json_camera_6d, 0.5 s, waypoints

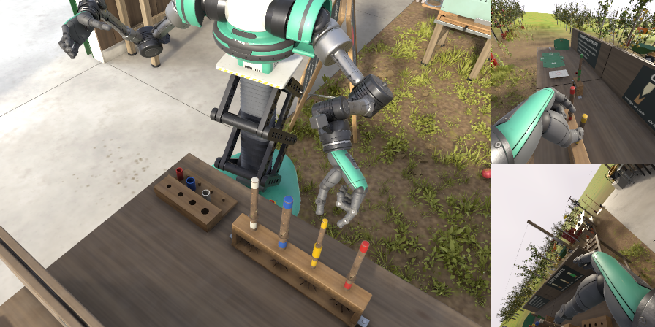R -428 -346 1051, 66 52 -54, -75 54 -39, 96, tips 15 -12 123, 21 106 124, 4 106 125, -13 107 122, -28 104 102. L 180 108 812, -40 89 22, -79 -45 42, 20, tips 15 -23 124, 15 -72 126, 6 -44 74, -10 -40 66, -21 -39 60. Base. Camera 953, 0 -69 -73
{"right": {"position": [-0.428, -0.346, 1.051], "rotation": [-0.096, -0.660, -0.745, -0.745, 0.544, -0.386], "gripper": 0.096, "thumb": [0.015, -0.012, 0.123], "index": [0.021, 0.106, 0.124], "middle": [0.004, 0.106, 0.125], "ring": [-0.013, 0.107, 0.122], "little": [-0.028, 0.104, 0.102]}, "left": {"position": [0.180, 0.108, 0.812], "rotation": [-0.473, 0.006, -0.881, -0.787, -0.452, 0.420], "gripper": 0.020, "thumb": [0.015, -0.023, 0.124], "index": [0.015, -0.072, 0.126], "middle": [0.006, -0.044, 0.074], "ring": [-0.010, -0.040, 0.066], "little": [-0.021, -0.039, 0.060]}, "base": [0.000, 0.000, 0.000]}

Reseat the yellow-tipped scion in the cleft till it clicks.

{"right": {"position": [-0.428, -0.346, 1.051], "rotation": [-0.096, -0.660, -0.745, -0.745, 0.544, -0.386], "gripper": 0.096, "thumb": [0.015, -0.012, 0.123], "index": [0.021, 0.106, 0.124], "middle": [0.004, 0.106, 0.125], "ring": [-0.013, 0.107, 0.122], "little": [-0.028, 0.104, 0.102]}, "left": {"position": [0.169, 0.129, 0.812], "rotation": [-0.472, -0.002, -0.881, -0.787, -0.449, 0.423], "gripper": 0.011, "thumb": [0.015, -0.028, 0.124], "index": [0.015, -0.065, 0.126], "middle": [0.006, -0.044, 0.074], "ring": [-0.010, -0.041, 0.066], "little": [-0.022, -0.040, 0.059]}, "base": [0.000, 0.000, 0.000]}
